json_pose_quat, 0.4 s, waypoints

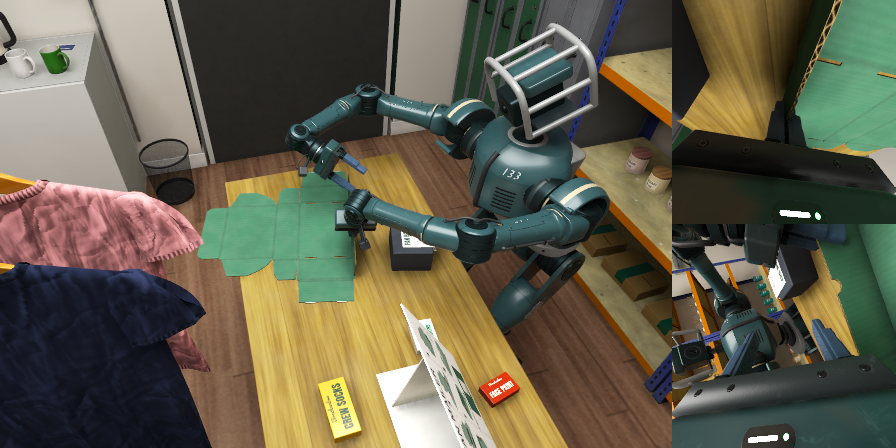R 414 -226 962, -53 74 -41, 27 -31 -91, 75. L 470 -140 848, -14 -40 -91, 90 -43 5, 2. Base. Camera 960 755 1884, -31 -64 -70, -89 45 -2
{"right": {"position": [0.414, -0.226, 0.962], "rotation": [0.520, -0.795, -0.269, 0.155], "gripper": 0.075}, "left": {"position": [0.470, -0.140, 0.848], "rotation": [0.136, 0.828, 0.517, -0.170], "gripper": 0.002}, "base": [0.000, 0.000, 0.000]}

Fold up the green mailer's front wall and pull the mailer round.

{"right": {"position": [0.413, -0.227, 0.962], "rotation": [0.524, -0.795, -0.263, 0.157]}, "left": {"position": [0.466, -0.141, 0.845], "rotation": [0.131, 0.830, 0.513, -0.176], "gripper": 0.000}, "base": [0.000, 0.000, -0.001]}
